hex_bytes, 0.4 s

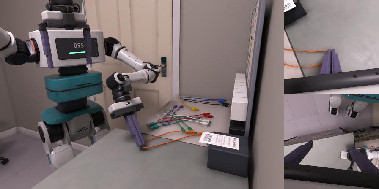R -257 60 665, 0 100 0, 74 0 68, 128. L -21 359 610, 35 82 -45, -79 0 -61, 2. Base. Camera 1193, -1 27 96, 100 4 0

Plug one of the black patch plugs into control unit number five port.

8008008008008008000008DB9368DA77B7A68C8FFF800800800
